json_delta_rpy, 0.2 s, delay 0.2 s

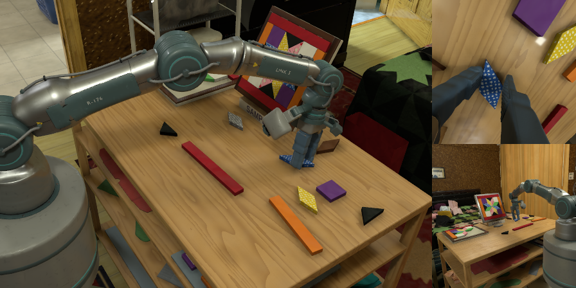R 618 -394 21, -23 2 -97, -97 4 23, 37. Base. Camera -279 -870 840, 60 52 -61, 66 -75 2

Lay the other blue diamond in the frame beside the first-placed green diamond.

{"arm": {"position": {"x": 0.2, "y": 0.2, "z": 5.6}, "grip": 0.38}}
